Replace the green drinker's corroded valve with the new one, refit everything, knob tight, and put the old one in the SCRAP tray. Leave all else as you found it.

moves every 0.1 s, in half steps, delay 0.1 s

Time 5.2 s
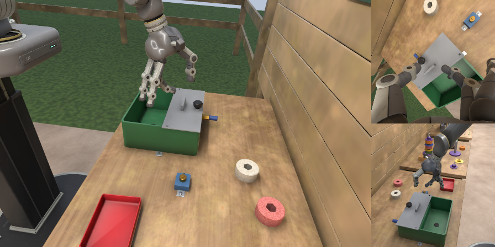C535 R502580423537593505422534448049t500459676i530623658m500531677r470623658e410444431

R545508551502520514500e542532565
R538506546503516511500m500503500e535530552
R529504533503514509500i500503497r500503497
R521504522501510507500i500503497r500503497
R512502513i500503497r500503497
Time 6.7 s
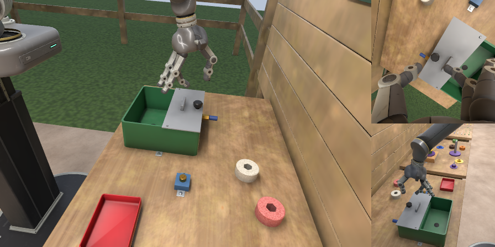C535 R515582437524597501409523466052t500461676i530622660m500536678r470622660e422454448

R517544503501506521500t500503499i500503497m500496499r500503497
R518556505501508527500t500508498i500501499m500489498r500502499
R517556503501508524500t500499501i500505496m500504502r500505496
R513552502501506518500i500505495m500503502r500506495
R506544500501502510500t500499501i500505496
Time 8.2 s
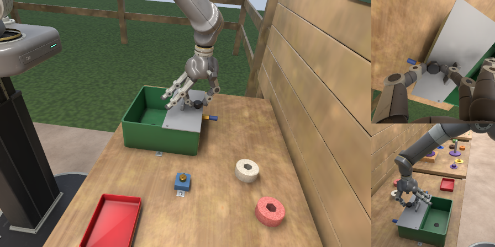C535 R519604438500600500404500472030t500473676i530620661m500526678r470622659e441476452

R501500501500470500500t500513496i500493505r500493505
R500498500500424500500t500512496i500493505m500479493r500494504
R500498500500396500500i500494504r500495503
R500498500500388500500i500493504r500492505
R500498500500388500500i500493504r500492505
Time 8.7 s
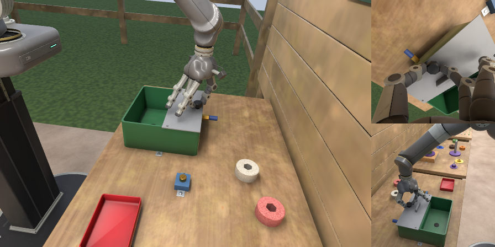C535 R519605438500600500428500431027t500474675i530611668m500525678r470610668e442475447

R500498500500388500500i500493504r500492504e503494451
R500498500500388500500t500511497i500493504m500480493r500495503
R500498500501388501500i500494503r500496502
R501498501501390501500i500495502m500481493r500495502
R501500501501390499500i500496502r500497501
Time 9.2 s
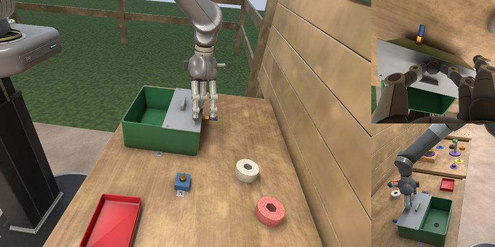C535 R519604438499600499527500404027t500474675i530601674m500524678r470601674e443473435

R500500500501388499500t500510497i500496502m500482494r500497501
R500498500500388500500r500497501
R501500501500390500500
R500500500500390500500
R500500500500390500500
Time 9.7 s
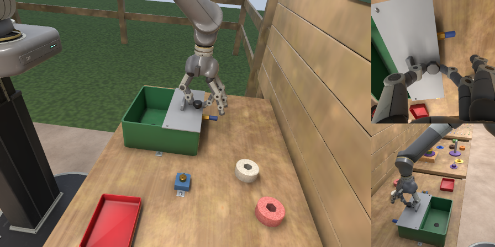C535 R519604438500600499598500478027t500473676i530596676m500524678r470595676e443474425

R500500500500392500500i500499500m500483494
R500500500500394500500t500510497m500484495
R500500500500394500500
R500500500500394500500
R500500500500394500500
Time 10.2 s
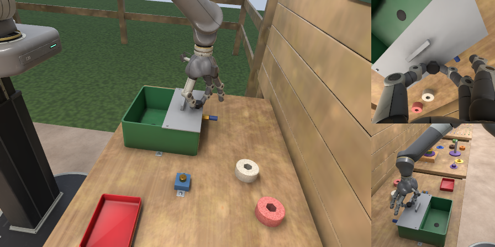C535 R519604438501600500568500573028t500473676i530594676m500524678r470595676e443476416

R500500500500394500500e502516465
R501500501500396500500
R500500500500398500500t500509497m500485495e502518468
R500500500500400500500
R501500501500400500500t500507498m500488496e502520468
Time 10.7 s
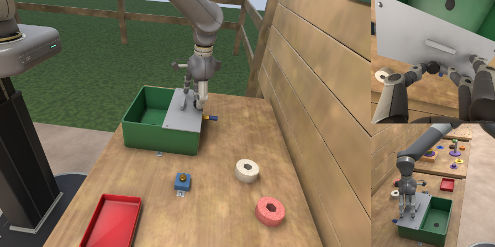C535 R519604438501600500474500597028t500473676i530594676m500524678r470595676e443479406

R501500501500400500500t500503499m500495499e502524465
R500500500500402500500t500499500m500501500e503534453
R500500500500430500500t500498500m500502500e503532459
R500500500500470500500t500497500m500503500
Rt500496500m500503500
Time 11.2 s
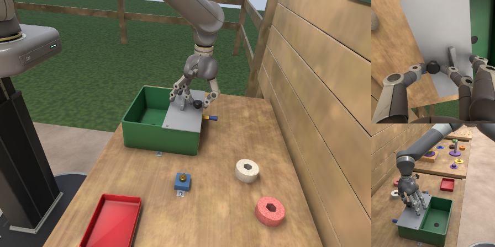C535 R519604438500600501409500542031t500472676i530594676m500527679r470595676e444486396

Rt500494500i500514493m500507499r500514493
Ri500520489m500505499r500520489
Ri500520488r500520488
R500500500500510500500i500516489m500501500r500516489
R499500501499548501500i500512491r500512491e500472541
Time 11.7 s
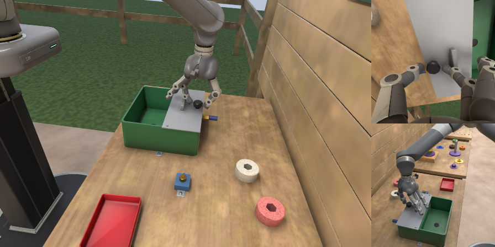C535 R519604438500600501408500540043t500466676i530612667m500533678r470612667e444487396

R499498501499586501500i500508493e499452575
R503494503500600500500i500504496r500504496e497454575
R501494499500602500500i500502498
R502496496500604500500i500505496
R499500499500604500500
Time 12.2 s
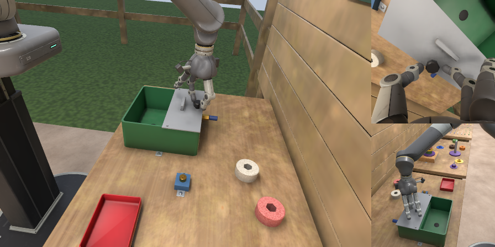C535 R519604438500600500460500592044t500465676i530620661m500533678r470622660e443478410

R499500501500604500500i500504497r500503497
R499498501500606500500i500501499r500503497
R500500500500606500500r500503497
R499500499500606500500r500503497
R500500500500608500500r500503497
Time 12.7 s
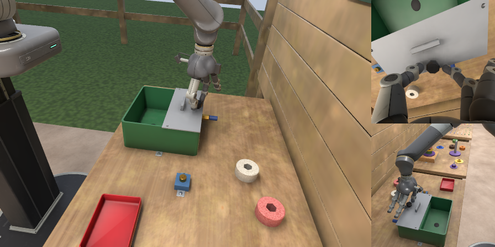C535 R519604438500600500557500582044t500465676i530624658m500533678r470618663e443475418

R500500500500610500500i500502498r500503497
R500500500500610500500
R500498500500610500500r500505496
R500498500500610500500
R500500500500612500500
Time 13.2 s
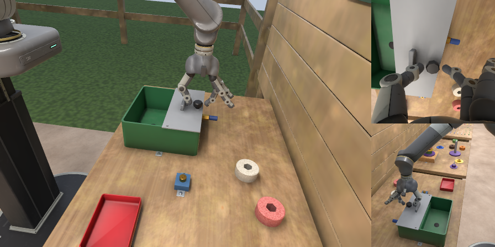C535 R519603438500600500600500490044t500465676i530623659m500533678r470616664e442473429

R500500500500612500500r500505496
R500500500500610500500r500504496
R500500500500610500500
R500500500500612500500r500504496
R499500501500612500500
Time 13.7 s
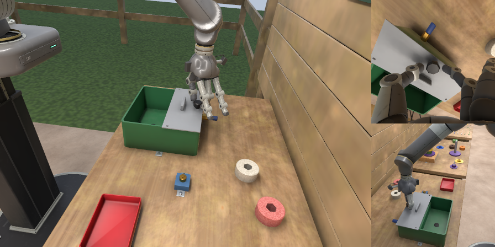C535 R519603438500600500539500408044t500465676i530623659m500533678r470621660e442473440

R499500501500610500500
R499502499500610500500t500502500i500502498m500497500r500503497
R500504497500612500500t500505499i500499500m500493499r500501499
R500504500500612500500t500505500i500502498m500494500r500504497
R501502501499610501500t500505500
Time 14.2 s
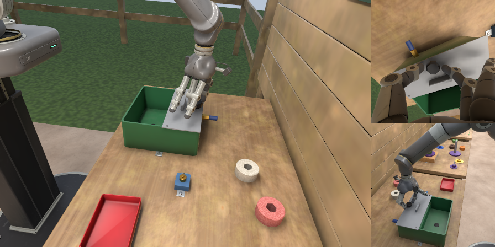C535 R519604438500600501437500423041t500466676i530622660m500530678r470620661e441476452

R500502500499588501500t500504500m500501500e499514531
R500502500499544499500t500504500m500502500
Rt500504500
Rt500504499i500502498m500491498r500498501
Rt500511496i500499501m500479493r500494505
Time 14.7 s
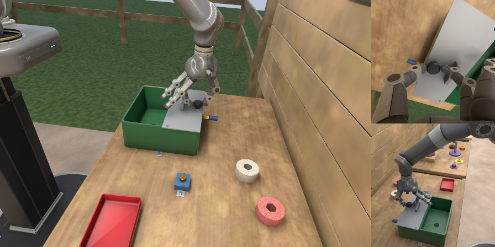C535 R519604438500600500403500475033t500472676i530622660m500529678r470625657e441478458

Rt500518493i500495504m500469488r500493506
R500498500500480500500t500519493i500492506r500492506
R500498500500436500500t500519493i500492506m500472489r500492506
R500498500500402500500i500492506r500492506
R500498500500392500500t500517494i500492505m500473490r500492505
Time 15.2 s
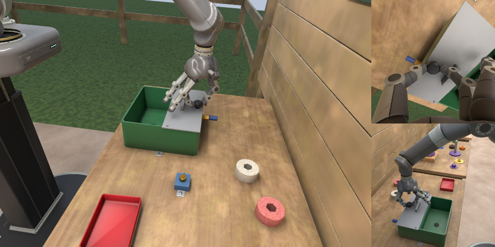C535 R519605438500600500411500454027t500474675i530614666m500524677r470615665e441477456

R500498500500392500500i500493504m500474490r500492505
R500498500500394500500i500496502r500492505
R501498499500392500500t500516494i500494503m500475490r500492505
R501498499500392500500i500493504m500475491r500492505
R501498499500394500500
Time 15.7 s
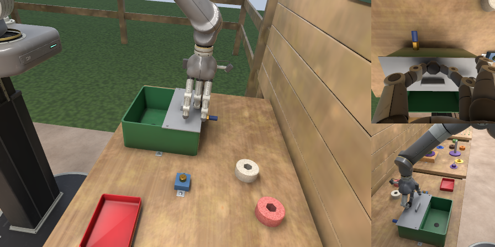C535 R519604438500600499496499400027t500474675i530605672m500524677r470604672e442474445

R500498500500392500500t500516495i500495502m500476491r500496502
R500498500501392501500
R501498499501392501500t500515495i500498501
R500500500501392499500i500497501m500477492r500499500
R500500500501394499500t500514495m500478492r500499500
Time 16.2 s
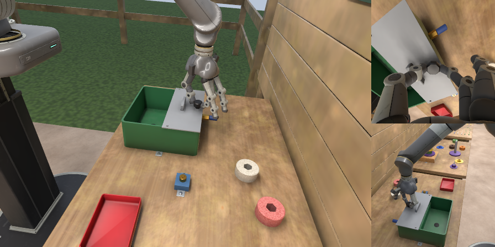C535 R519604438500600500584500446027t500474675i530597675m500524677r470597676e442473434

R500498500500394500500r500498500
R501500501499392501500
R501500501500392500500m500479492
R500500500500392500500
R500500500500392500500m500480493
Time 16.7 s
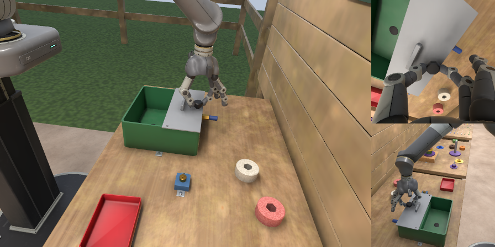C535 R519604438500600500590500545027t500473675i530594676m500524677r470595676e443474424

R500500500500392500500
R500500500500392500500
R500500500499394501500
R500500500499394501500
R500500500500396500500
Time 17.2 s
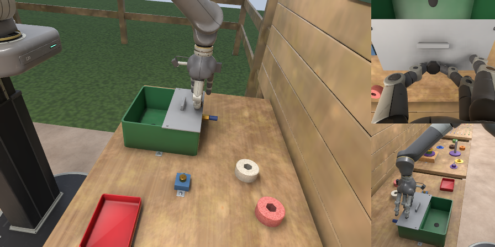C535 R519604438500600500507500600027t500474675i530594676m500524677r470595676e443476415

R500500500500396500500e502516465
R500500500500398500500
R500500500500398500500t500509497m500487496
R499500501500398500500t500502499m500497499e501522463
R499500501500408500500t500499500m500501500e501534446
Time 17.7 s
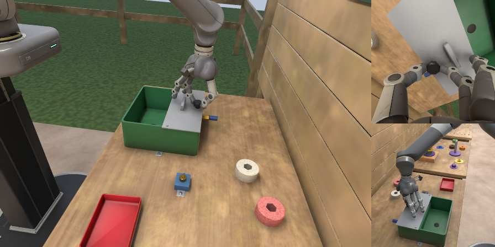C535 R519604438500600500420500560027t500474675i530594676m500524677r470595676e443480406

R500500500500446500500t500498500m500502500
R500500500500482500500t500497500m500503500
Rt500494500i500504498m500505500r500504498
Rt500494500i500515492m500506500r500516491
Ri500517491r500520489
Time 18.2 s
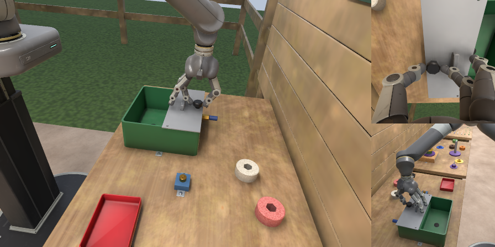C535 R519604438500600500402500519035t500470675i530595676m500528678r470595676e444484399

R500500500500510500500i500521487r500517490
R499498501500548500500i500517488r500512492e499480528
R500496500500584500500i500513490r500511492e497468549
R501494501500600500500r500509493
R500496500500602500500
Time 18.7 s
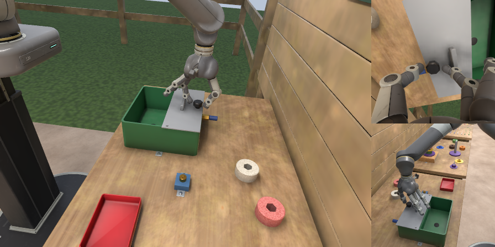C535 R519604438500600500414500552044t500465676i530621660m500533678r470619662e443480405

R500498497500604500500
R500498500500604500500i500501499r500502498
R500500500500604500500
R500500500500602500500
R500498500500604500500
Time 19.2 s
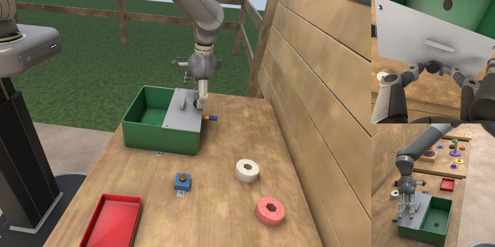C535 R519603438500600500497500600044t500465676i530624657m500533678r470623659e443476413

R500498500500608500500
R500500500500608500500
R499500499500608500500
R499500499500608500500
R500500500500610500500
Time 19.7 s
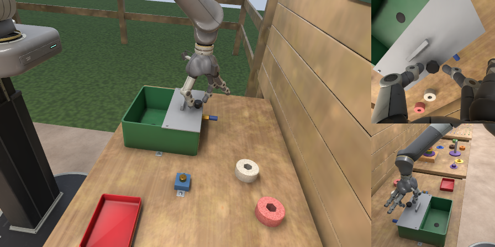C535 R519603438500600500584500554044t500465676i530624657m500533678r470623659e442474422

R500500500500610500500
R500498500500608500500
R500498500500608500500
R500500500500608500500
R499500501500608500500
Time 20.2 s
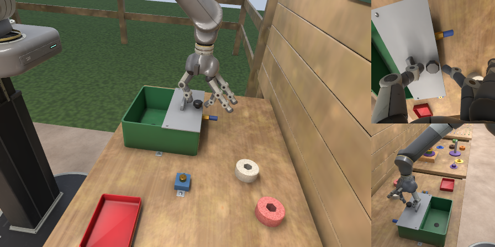C535 R519603438500600500588500453044t500465676i530624657m500533678r470623659e442473432

R500500500500608500500
R500500500500608500500
R500500500500608500500
R500500500500608500500
R500500500500608500500e499506537
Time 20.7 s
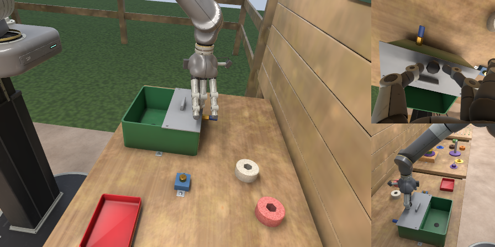C535 R519603438500600500503500400044t500465676i530624657m500533678r470623659e441473443

R500500500499608501500
R500500500499608501500r500502498
R500502500499608499500t500501500m500498500
R499504501500610500500t500505499i500496504m500492498r500499500
R500504500500608500500t500508500i500501500m500493500r500502498
